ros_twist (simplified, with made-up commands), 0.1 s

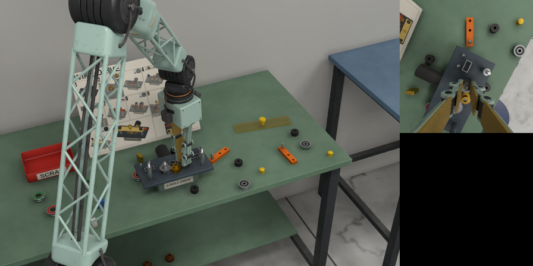R 472 -417 98, 0 0 -100, -95 -32 0, 18. Base. Camera -893 1 1298, 75 -26 -61, -36 -93 -4

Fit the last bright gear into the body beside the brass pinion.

twist: {linear: {x: 0.000, y: 0.000, z: 0.000}, angular: {x: 0.00, y: 0.00, z: 0.00}}
gripper: {position: 0.033}
cmd_vel: {linear: {x: 0.000, y: 0.000}, angular: {z: 0.00}}
